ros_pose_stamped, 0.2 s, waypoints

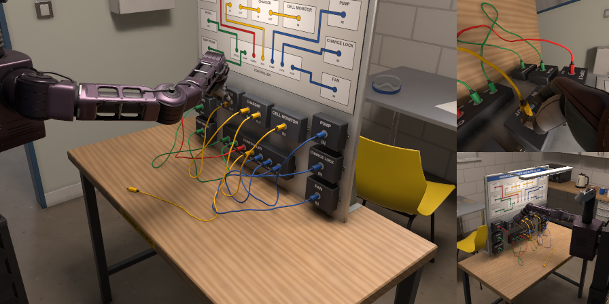R 696 -213 1047, 58 -31 -75, 17 95 -25, 6, tips 16 26 104, 15 50 106, 5 38 53, -9 36 47, -18 35 43. Base. Camera -382 -1138 1568, 68 58 -45, 65 -76 0
pose: {position: {x: 0.6958, y: -0.2125, z: 1.0471}, orientation: {x: 0.041, y: 0.935, z: -0.150, w: 0.318}}
gripper: {position: 0.0058}
thumb: {thumb_x: 0.0156, thumb_y: 0.0256, thumb_z: 0.1040}
index: {index_x: 0.0146, index_y: 0.0504, index_z: 0.1060}
middle: {middle_x: 0.0054, middle_y: 0.0377, middle_z: 0.0526}
ring: {ring_x: -0.0085, ring_y: 0.0356, ring_z: 0.0472}
little: {little_x: -0.0181, little_y: 0.0348, little_z: 0.0430}
base: {forward: 0.0000, left: 0.0000, turn_left: 0.000}

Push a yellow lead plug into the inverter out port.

pose: {position: {x: 0.6782, y: -0.2091, z: 1.0436}, orientation: {x: 0.053, y: 0.934, z: -0.155, w: 0.317}}
gripper: {position: 0.0140}
thumb: {thumb_x: 0.0141, thumb_y: 0.0200, thumb_z: 0.1040}
index: {index_x: 0.0131, index_y: 0.0573, index_z: 0.1050}
middle: {middle_x: 0.0054, middle_y: 0.0367, middle_z: 0.0566}
ring: {ring_x: -0.0085, ring_y: 0.0345, ring_z: 0.0492}
little: {little_x: -0.0181, little_y: 0.0343, little_z: 0.0450}
base: {forward: -0.0001, left: 0.0001, turn_left: 0.000}
